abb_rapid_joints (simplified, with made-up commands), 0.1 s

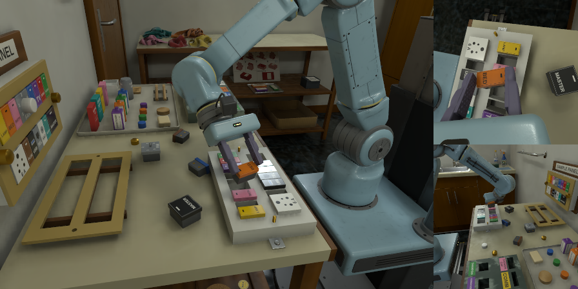R joints -9 19 -5 110 21 90 23, 451 168 96, -27 69 -68, 93 36 -1, 44. Torso joints 321. Camera 576 600 388, -17 -86 -48, -98 19 2
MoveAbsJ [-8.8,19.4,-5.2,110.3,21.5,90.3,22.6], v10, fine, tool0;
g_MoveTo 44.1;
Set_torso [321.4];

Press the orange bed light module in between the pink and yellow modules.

MoveAbsJ [-10.6,17.4,-6.8,117.8,40.3,80.1,26.9], v300, fine, tool0;
g_MoveTo 41.7;
